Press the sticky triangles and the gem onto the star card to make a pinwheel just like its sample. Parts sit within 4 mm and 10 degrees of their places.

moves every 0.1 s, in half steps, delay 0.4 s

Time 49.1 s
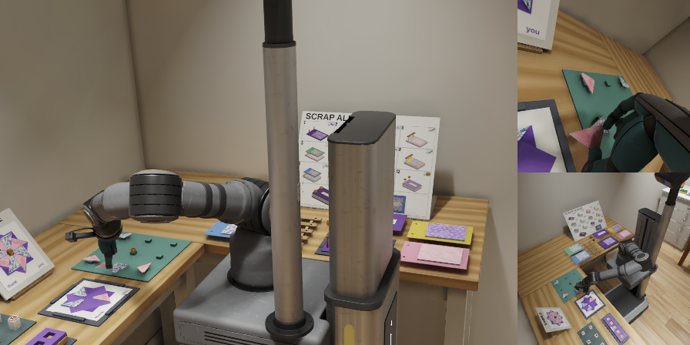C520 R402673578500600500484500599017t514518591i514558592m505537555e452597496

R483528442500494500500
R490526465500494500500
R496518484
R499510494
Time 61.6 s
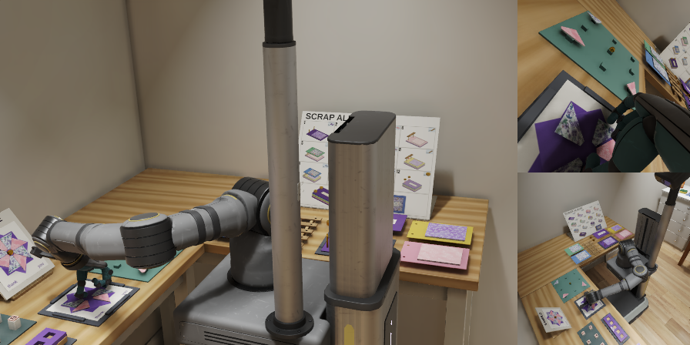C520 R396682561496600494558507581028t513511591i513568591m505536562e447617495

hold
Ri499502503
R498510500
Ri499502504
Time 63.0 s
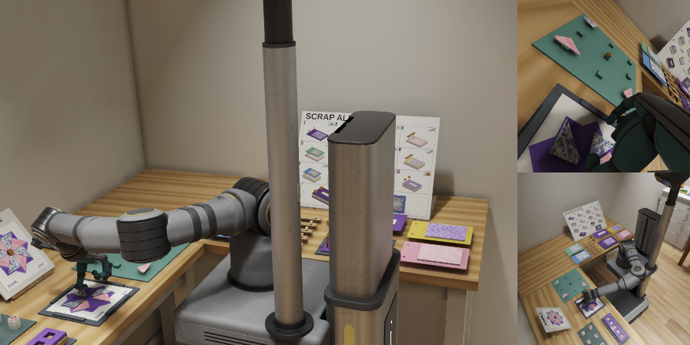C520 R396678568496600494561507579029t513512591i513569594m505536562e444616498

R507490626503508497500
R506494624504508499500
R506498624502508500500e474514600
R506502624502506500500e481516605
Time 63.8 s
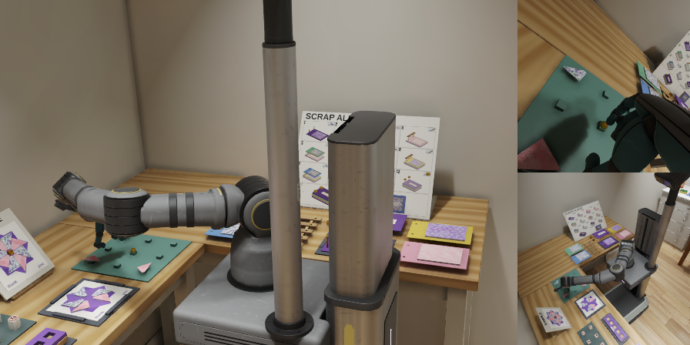C520 R398673610498600497568503573028t513511591i513567592m505536562e431616526

R503518573502506500500
R502520551502506500500
R500516529
R499510515
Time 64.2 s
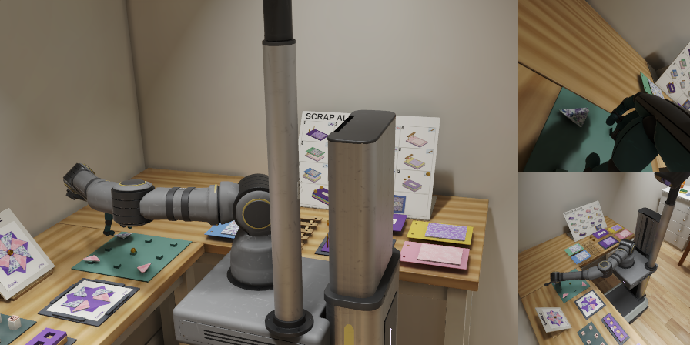C520 R399674631500600499571501570028t513512591i513567592m505536562e430619546

hold
hold
R500500500
hold
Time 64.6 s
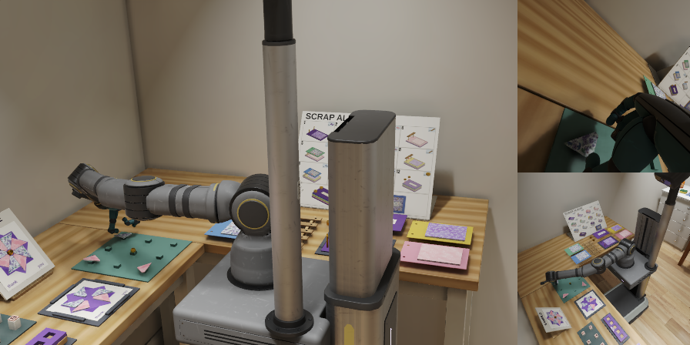C520 R400678639500600499573500568028t513512591i513567592m505536562e433622560

hold
hold
R501498498
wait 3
R501510498
R501520496500502500500
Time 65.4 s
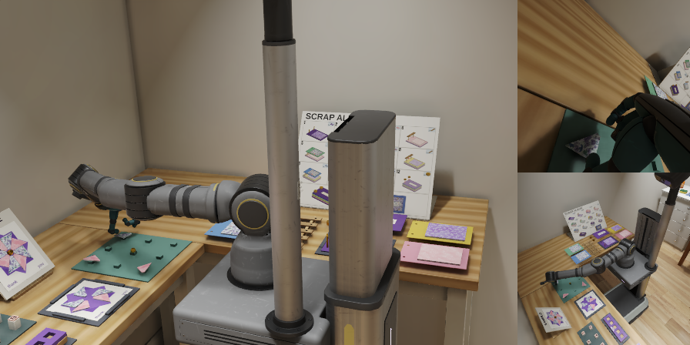C520 R400678640500600500573500568028t513512591i513567592m505536562e433623561

R501526496
R500522498
hold
hold
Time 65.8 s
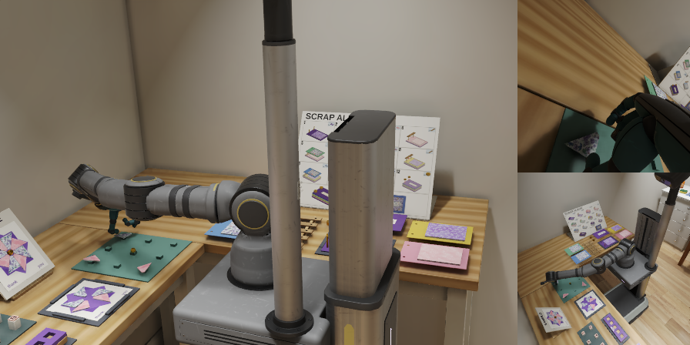C520 R400678639500600500573500568028t513512591i513567592m505536562e433623560

hold
hold
Rt501505500i501495500
hold
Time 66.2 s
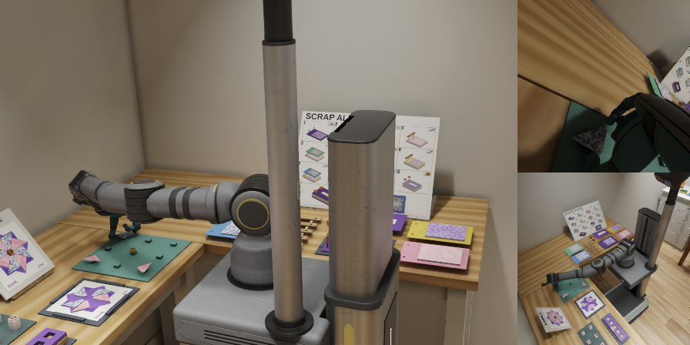C520 R400682638500600500574500567028t513512591i513567592m505536562e433625560

Rt500505500i500495500
Ri501495500
Ri501495500
Ri500495500
Rt500499499i500498499
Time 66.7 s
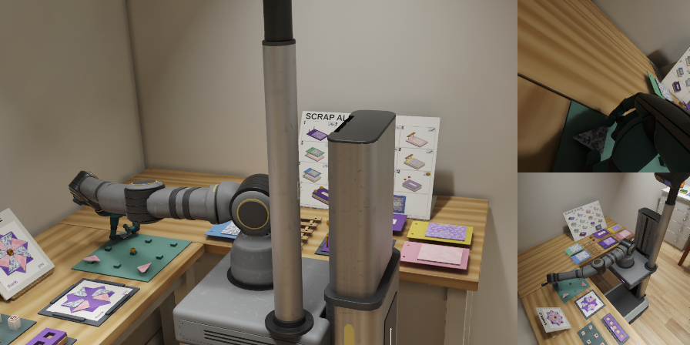C520 R400682638500600500574500567022t514515591i514563592m505536562e433625560

Rt500502499i500497498m500500498
R500496500500494500500m500500497
R501488498500484500500t501504499i501496499
R499478488500472500500m500500497
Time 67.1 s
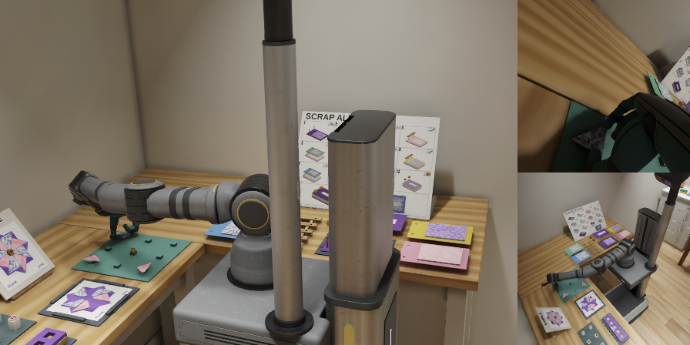C520 R400682638500600500574500567018t513516591i514559592m505536562e433625560

R498470476500464500500m500500497
R500468457500458500500t500503499i501495499e483474401
R501468440502456500500m500500497
R501472426502454500500
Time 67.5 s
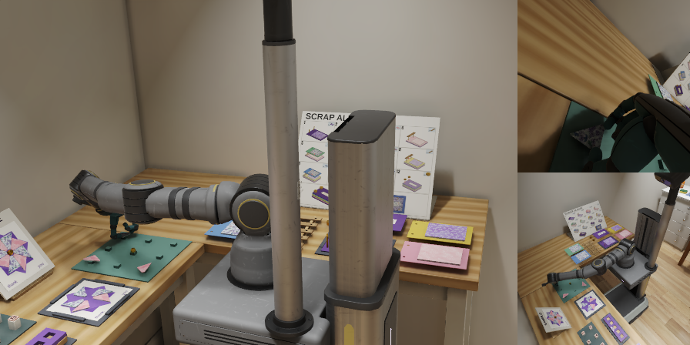C520 R400681638500600500570500571017t514518590i514558591m505536560e433624559

R502476419500454500500
R503484415500456498500m500501498
R503488415500456498500
R501492416500456498500
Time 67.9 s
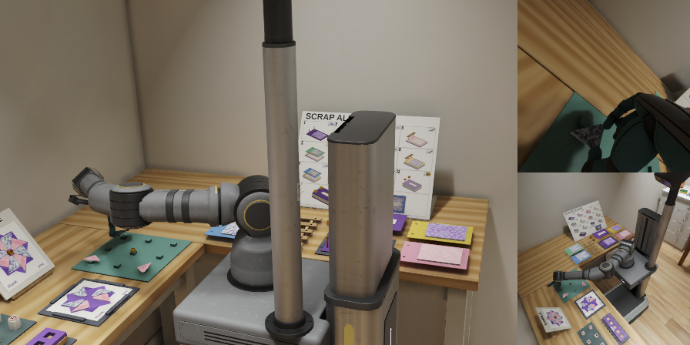C520 R399676631500600500550500586016t514519591i514558592m505537556e430619543

R501492416500454498500
R501494416500456500500e541452427
R501498416500456500500e544454432
R501500416500456500500e548450442
